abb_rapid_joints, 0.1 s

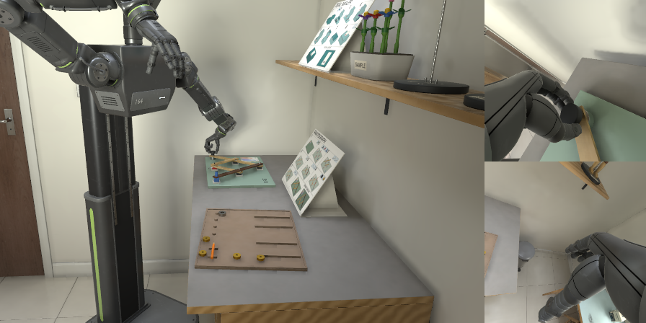R joints -2 122 23 116 -75 62 -140, 452 -305 582, 0 0 -100, 100 0 0, 81, tips 13 -10 103, 18 89 104, 3 90 105, -11 90 102, -24 88 86. L joints 8 45 128 34 -74 -70 96, -84 697 59, 0 0 -100, 98 18 0, 27, tips 13 -17 105, 20 -57 106, 5 -57 105, -8 -34 55, -18 -32 50. Torso joints 917. Base. Camera 1067 -1019 657, -46 83 -30, 87 50 3
T_ROB_R: MoveAbsJ [-1.8,122.5,23.3,116.2,-74.5,62.1,-140.4], vmax, fine, tool0;
T_ROB_R: g_MoveTo 80.6;
T_ROB_R: Set_thumb [12.6,-10.4,103.3];
T_ROB_R: Set_index [17.7,89.0,104.3];
T_ROB_R: Set_middle [3.3,89.6,105.3];
T_ROB_R: Set_ring [-10.5,89.9,102.2];
T_ROB_R: Set_little [-23.7,87.8,85.8];
T_ROB_L: MoveAbsJ [8.4,44.7,128.2,34.0,-74.4,-70.0,95.7], vmax, fine, tool0;
T_ROB_L: g_MoveTo 27.0;
T_ROB_L: Set_thumb [12.7,-17.1,104.6];
T_ROB_L: Set_index [20.1,-56.6,106.0];
T_ROB_L: Set_middle [5.5,-56.8,105.4];
T_ROB_L: Set_ring [-8.2,-33.7,55.1];
T_ROB_L: Set_little [-17.7,-32.3,50.3];
Set_torso [916.8];
Set_base [0.0,0.0,0.0];

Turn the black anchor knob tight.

T_ROB_L: MoveAbsJ [12.6,39.1,125.5,45.5,-71.7,-64.1,81.2], vmax, fine, tool0;
T_ROB_L: g_MoveTo 10.2;
T_ROB_L: Set_thumb [13.7,-34.7,100.6];
T_ROB_L: Set_index [19.1,-48.2,104.0];
T_ROB_L: Set_middle [5.5,-51.2,103.5];
T_ROB_L: Set_ring [-8.2,-33.7,52.1];
T_ROB_L: Set_little [-17.2,-32.8,48.8];
